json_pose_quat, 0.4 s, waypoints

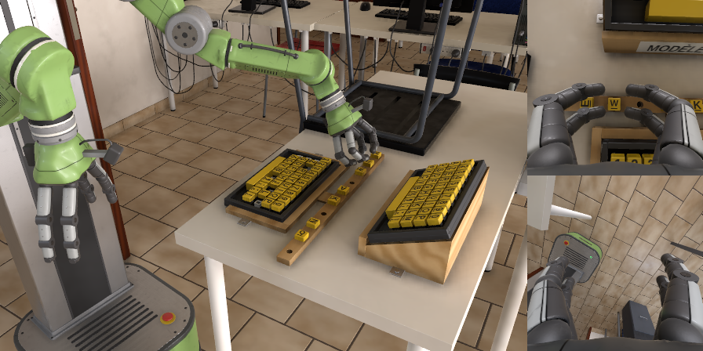R 480 -196 210, 1 2 -100, 57 -82 -1, 126, tips 18 -74 147, 18 74 147, -18 74 147, -18 -74 147. L 584 479 57, 56 8 -83, 14 -99 0, 25, tips 18 21 130, 18 -21 130, -18 -21 131, -18 21 131. Base. Camera 1111 -470 653, -58 64 -51, 75 66 -4
{"right": {"position": [0.480, -0.196, 0.210], "rotation": [0.006, -0.954, -0.300, -0.007], "gripper": 0.126, "thumb": [0.018, -0.074, 0.147], "index": [0.018, 0.074, 0.147], "middle": [-0.018, 0.074, 0.147], "ring": [-0.018, -0.074, 0.147]}, "left": {"position": [0.584, 0.479, 0.057], "rotation": [0.022, -0.953, -0.069, -0.295], "gripper": 0.025, "thumb": [0.018, 0.021, 0.130], "index": [0.018, -0.021, 0.130], "middle": [-0.018, -0.021, 0.131], "ring": [-0.018, 0.021, 0.131]}, "base": [0.000, 0.000, 0.000]}

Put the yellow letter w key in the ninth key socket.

{"right": {"position": [0.479, -0.196, 0.210]}, "left": {"position": [0.591, 0.483, 0.050], "rotation": [0.024, -0.952, -0.069, -0.296], "thumb": [0.018, 0.020, 0.130]}}
